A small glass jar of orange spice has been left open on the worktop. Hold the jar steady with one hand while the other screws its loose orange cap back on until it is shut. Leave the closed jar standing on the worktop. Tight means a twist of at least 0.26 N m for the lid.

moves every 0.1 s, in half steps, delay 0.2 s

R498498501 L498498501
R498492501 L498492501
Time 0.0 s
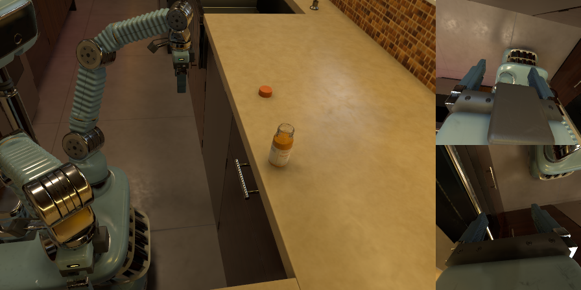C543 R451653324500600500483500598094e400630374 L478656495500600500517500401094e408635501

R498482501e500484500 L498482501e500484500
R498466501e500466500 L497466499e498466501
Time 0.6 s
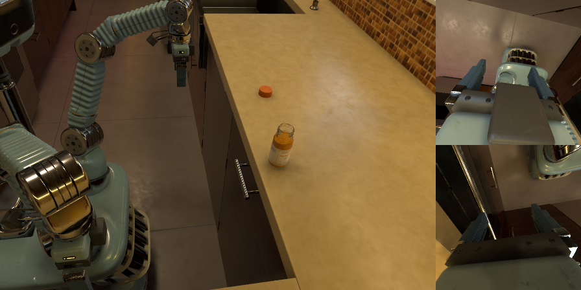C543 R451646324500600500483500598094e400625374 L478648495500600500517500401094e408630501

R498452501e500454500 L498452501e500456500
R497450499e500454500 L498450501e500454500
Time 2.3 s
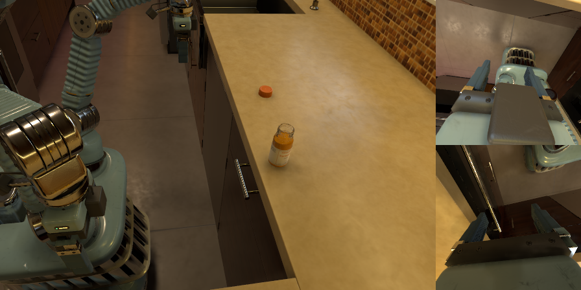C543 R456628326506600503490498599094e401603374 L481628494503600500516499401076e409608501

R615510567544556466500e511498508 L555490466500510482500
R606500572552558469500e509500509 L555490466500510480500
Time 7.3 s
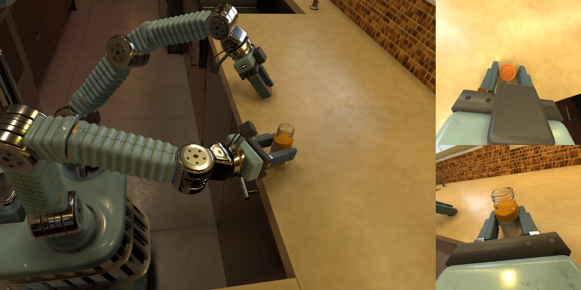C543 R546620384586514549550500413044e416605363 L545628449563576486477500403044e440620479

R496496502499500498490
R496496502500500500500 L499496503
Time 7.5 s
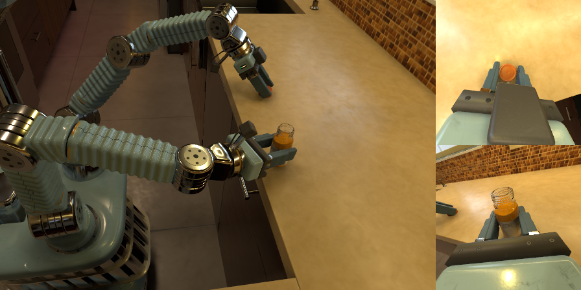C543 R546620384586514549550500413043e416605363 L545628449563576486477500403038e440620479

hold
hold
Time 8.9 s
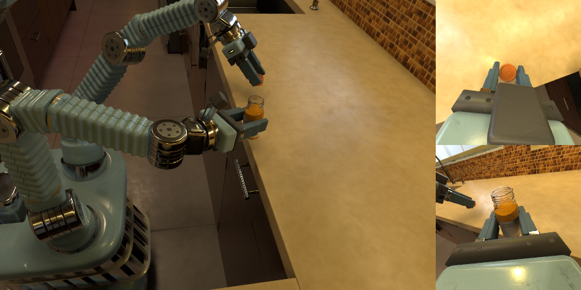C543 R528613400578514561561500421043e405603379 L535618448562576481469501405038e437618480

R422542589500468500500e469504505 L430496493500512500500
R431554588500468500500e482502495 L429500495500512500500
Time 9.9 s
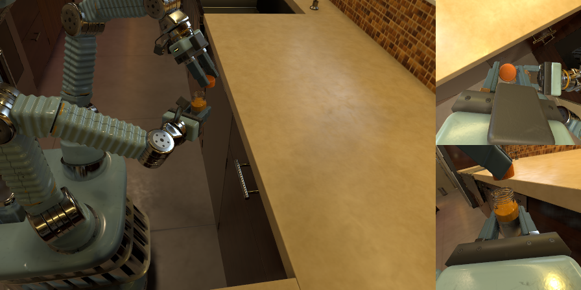C543 R496641443539513591592500460043e399603377 L502622446557576468450500413038e404606499

R483518521500492500500 L463524495
R493506508 L475518498
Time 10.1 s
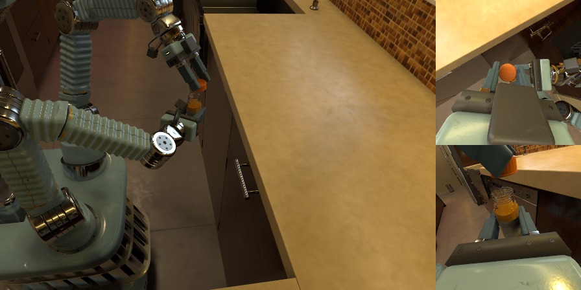C543 R493646448533514593594500466043e403603373 L496625445555576465447500416038e399606501

R496500502 L484510499
hold
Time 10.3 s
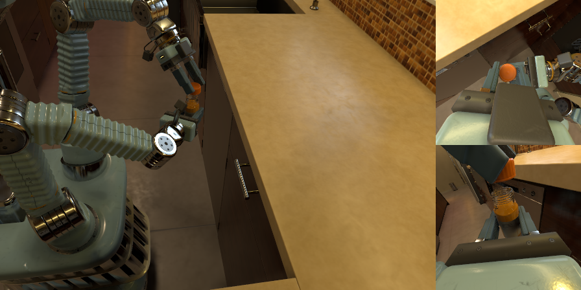C543 R492648449531514594595500468043e405603371 L493628445554576465445500416038e395606502

L498498501500502500500
L498498501
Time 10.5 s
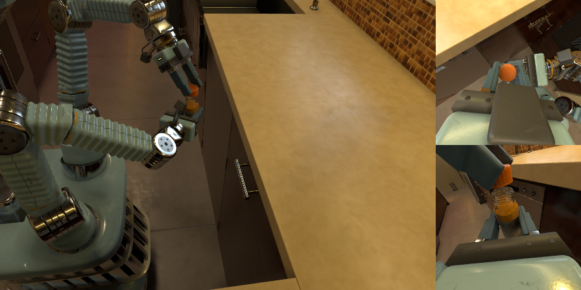C543 R492648449531514594595500468043e406603371 L492629445554576465445500416038e393606503

hold
hold
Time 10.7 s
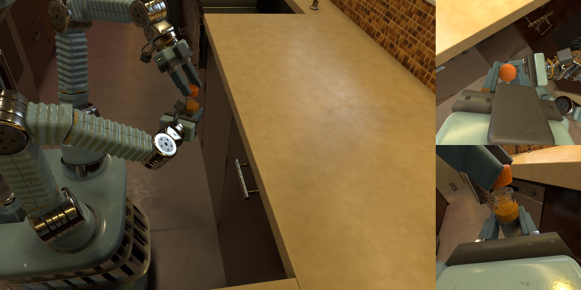C543 R492648449531514594595500468043e406603371 L492629445554576464445500417038e393606503

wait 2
L499496498
R499498498
hold
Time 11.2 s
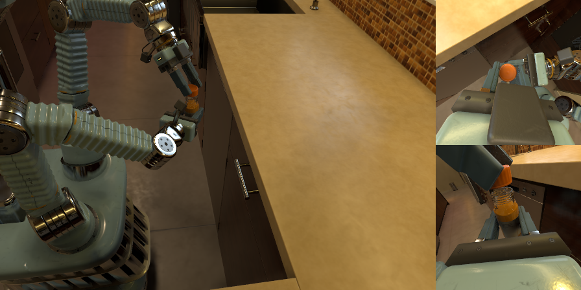C543 R492648449531514594595500468043e406603371 L492629445554576464445500417038e393606503

L499498498
hold
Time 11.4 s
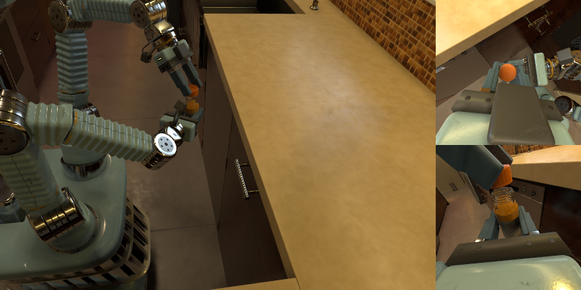C543 R492648449531514594595500468043e406603371 L492629444554576464445500417038e393606503

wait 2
L501500497
L503504496
L501508497
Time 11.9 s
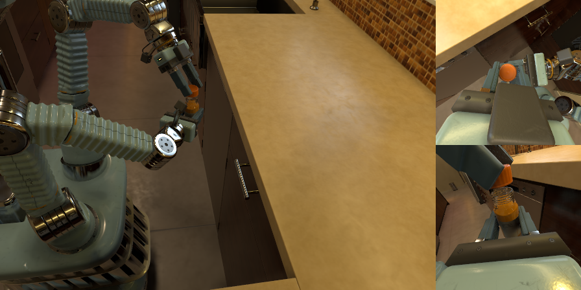C543 R492648449531514594595500468043e406603371 L492629444554576464445500417038e393606503

L497508499
L498508501
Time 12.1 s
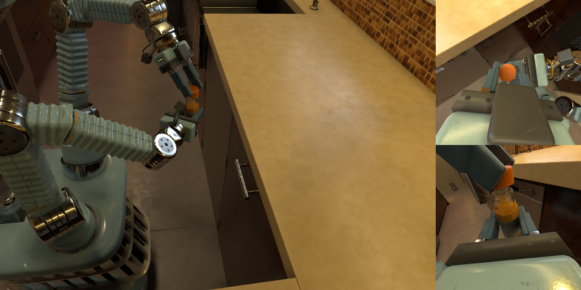C543 R492648449531514594595500468043e406603371 L493630444554576464445500417038e394606503

L498510501
L498510501
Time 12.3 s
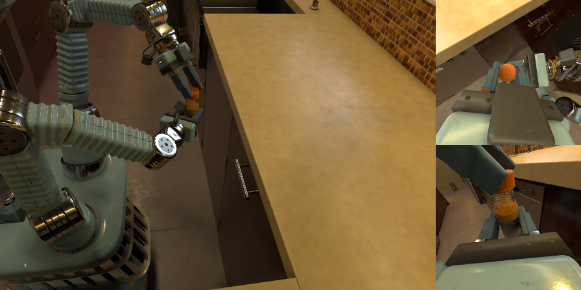C543 R492648449531514594595500468043e406603371 L493631444554576464445500417038e394606503

L497510499
R497496499 L497496499
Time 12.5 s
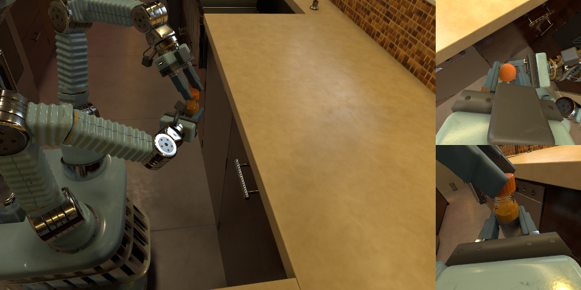C543 R492648449531514594595500468043e406603371 L493632444554576464445500417038e393606503

hold
hold
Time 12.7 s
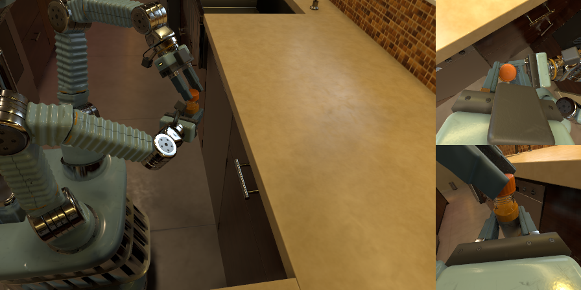C543 R492648449531515594595499468043e406603371 L493632444554576464445500417038e393606503

hold
hold
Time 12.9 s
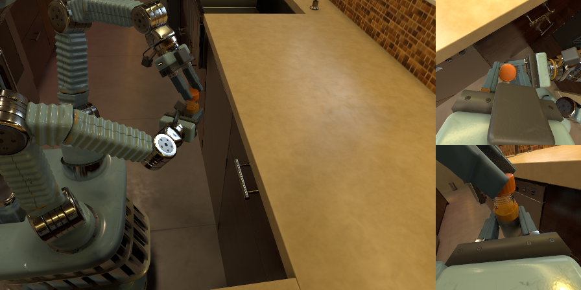C543 R492648449531514594595500468043e406603371 L492632444554576464445500417038e393606503

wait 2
L498494501
L498492501
hold
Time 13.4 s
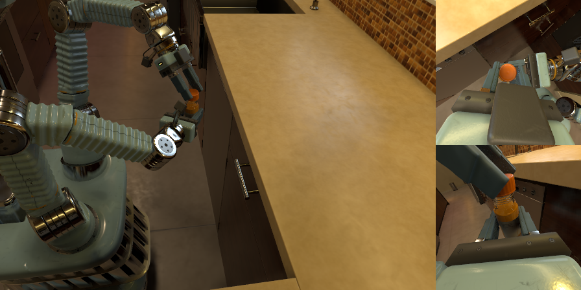C543 R492648449531514594595500468043e406603371 L492632444554576464445500417038e393606503

hold
L497502499
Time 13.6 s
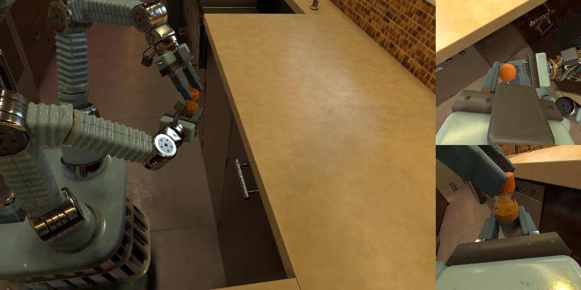C543 R492648449531514594595500468043e406603371 L492631444554576464445500417038e393606503

L497506499
L497508499
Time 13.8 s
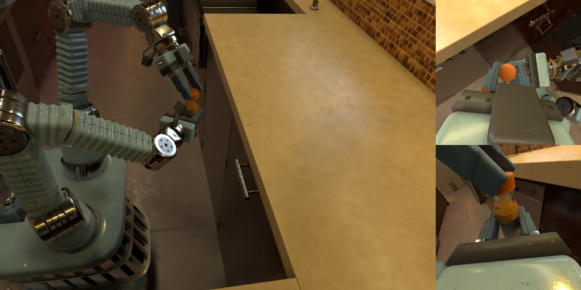C543 R492648449531514594595500468043e406603371 L492631444554576464445500417038e393606503

L498510501
L500510500
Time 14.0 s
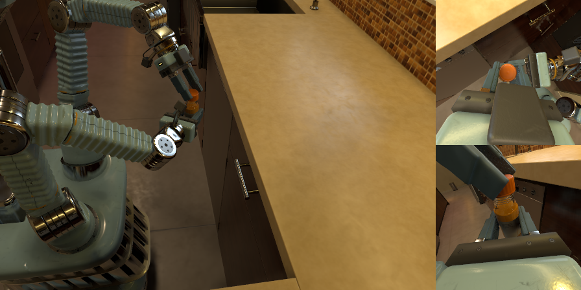C543 R492648449531514594595500468043e406603371 L492632444554576464445500417038e393606503

L500508500
L497504499
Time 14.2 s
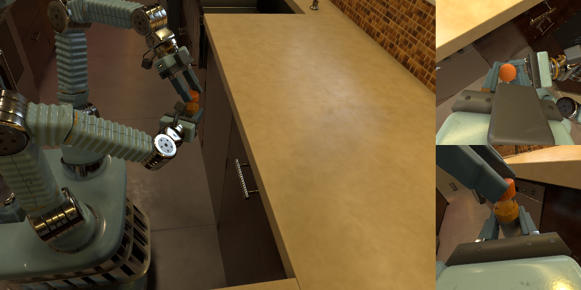C543 R492648449531514594595500468043e406603371 L492634444554576464445500417038e393606503

R498496501
hold
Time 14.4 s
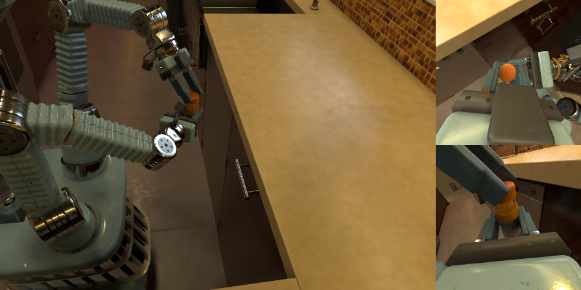C543 R492648449531514594595500468043e406603371 L493635444554576464445500417038e393606503

hold
L499498498500500500518
hold
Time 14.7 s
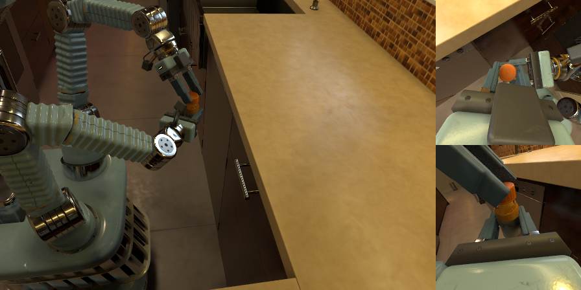C543 R492648449531514594595500468043e406603371 L492635444554576464445500417038e393606503

hold
hold
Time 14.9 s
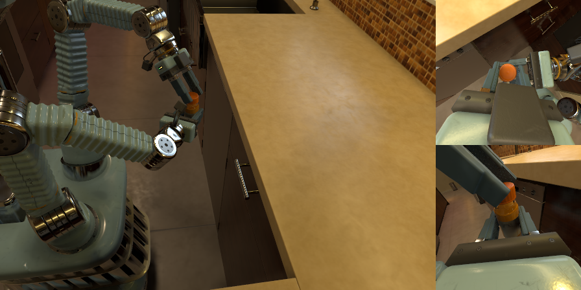C543 R492648449531514594595500468043e406603370 L492635444554576464445500417039e393606503

L498498501501496502500
L498498501505480511500
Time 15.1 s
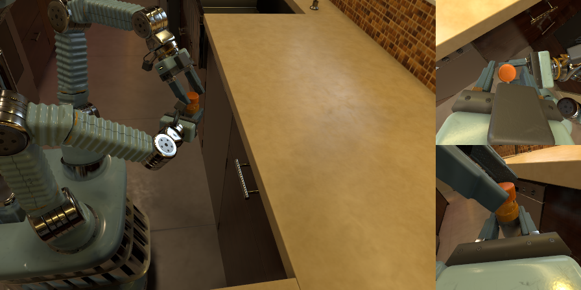C543 R492648449531514594595500468043e406603370 L493635444554576464445500417056e393606503

L497500504511460524500
L495504504516442543500
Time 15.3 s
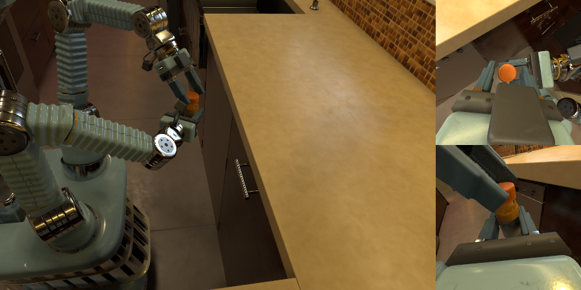C543 R492648449531514594595500468043e406603370 L493635444554577465445500416056e393606503

L494506505517428560500
L493506503511420570500
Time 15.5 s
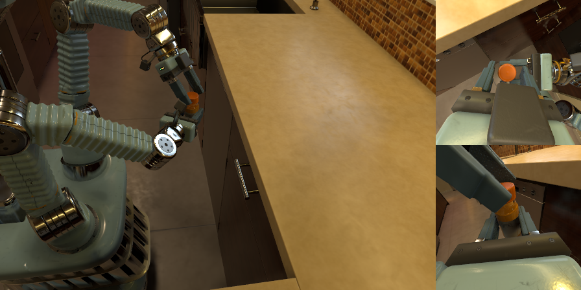C543 R492648449531514594595500468043e406603370 L492635444552582474456499410056e397606501

L490504502503414567500
L490502502494408554500
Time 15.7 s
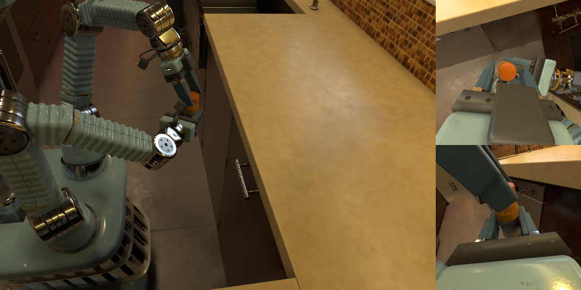C543 R492648449532514594595500468043e406603371 L492636445539592490479498402056e407606495

L491500500491402537500
L494500501493396519500
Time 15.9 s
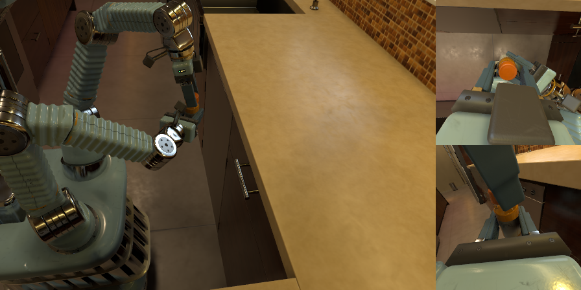C543 R492648449531514594595500468043e406603371 L491637445518598499508498400056e419609487

L496498500497394508500
L497498499499392503500
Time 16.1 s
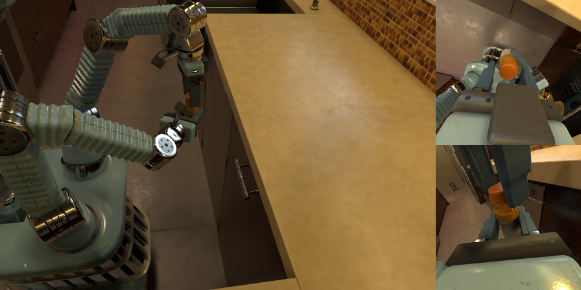C543 R492648449531514594595500468043e406603371 L491637445504600500541498409056e425611482

L498496501500392500500
L498496501500396500500
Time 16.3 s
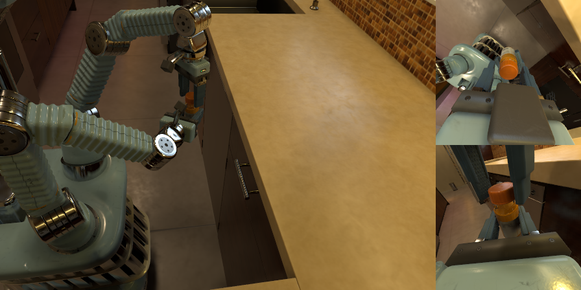C543 R492648449531514594595500468043e406603371 L490637445501600500565499424056e426611480

L498496501500404500500
L498498501500428500500
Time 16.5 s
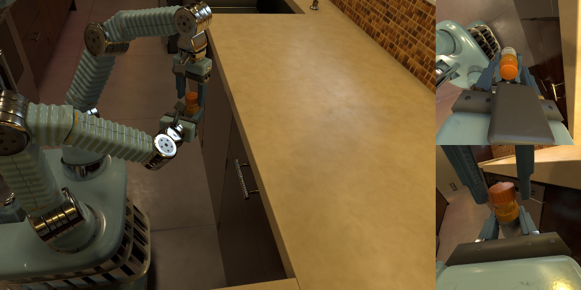C543 R492648449531514594595500468043e406603371 L490637445500600500592500462056e426611479

L498498501500454500460
L498496501499478498460
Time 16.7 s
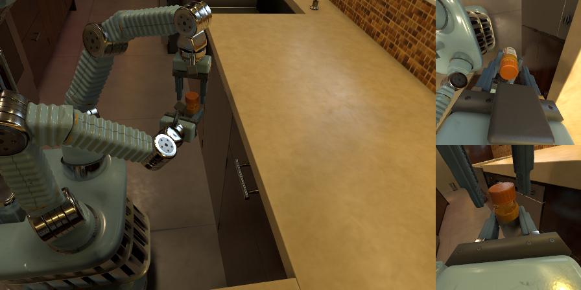C543 R492648449531514594595500468043e406603371 L490637445500600500600500495056e425611478

L498496501499492498460
L497496499500500500460
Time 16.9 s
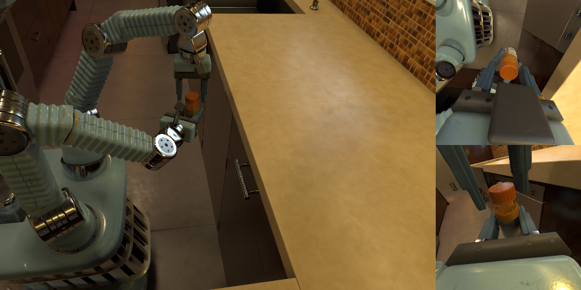C543 R492648449531514594595500468043e406603371 L490637445500600500599500513056e425611478

hold
L497498499
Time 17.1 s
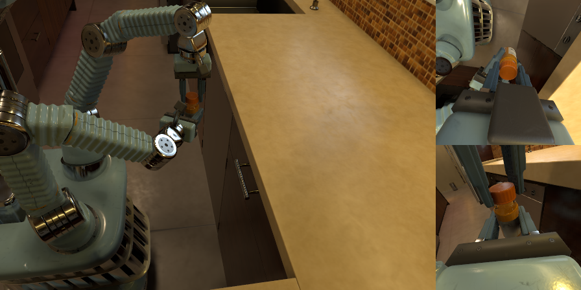C543 R492648449531514594595499469043e406603371 L491637445501600500599499517039e424611478

hold
hold
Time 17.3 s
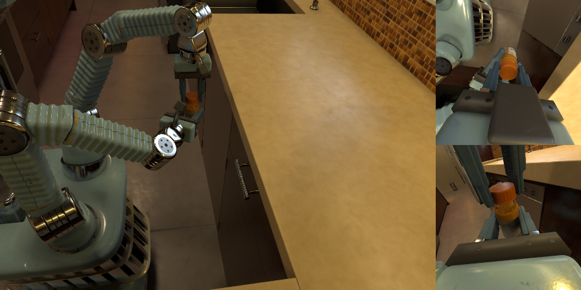C543 R492648449531514594595500468043e406603371 L491637445500600500599500516038e425611477

L498498501500524500500
L496498502500550500500
L496498502500576500500
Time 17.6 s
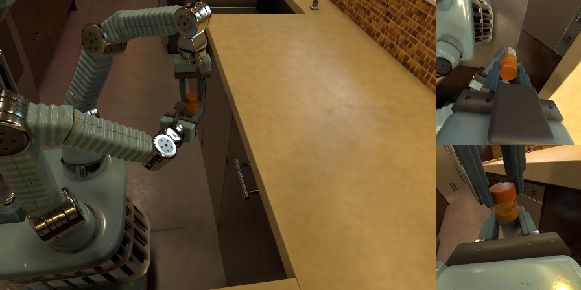C543 R492648449531514594595500468043e406603371 L491637445500600500599500516038e425611477

L497498499500594500500
L497498499500608500500
